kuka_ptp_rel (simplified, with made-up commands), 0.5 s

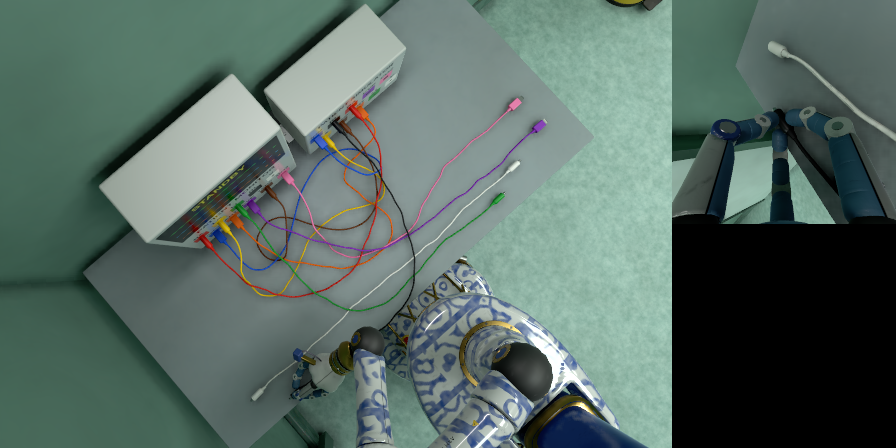R joints -95 72 -55 136 143 94 38, 281 398 13, 1 82 -57, -1 -57 -82, 13, tips 0 -15 147, 14 2 145, -14 2 146. Torso joints 563. Base. Camera 454 126 1274, 6 -5 -100, -66 -75 0

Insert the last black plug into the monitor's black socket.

PTP_REL {A1 0.45, A2 0.47, A3 0.57, A4 -0.43, A5 0.38, A6 0.03, A7 -0.27}
GRIP(0.0)
SET_thumb({thumb_x 0.0, thumb_y 8.0, thumb_z -4.7})
SET_index({index_x -8.7, index_y -4.9, index_z -6.2})
SET_middle({middle_x 9.9, middle_y -5.1, middle_z -6.7})
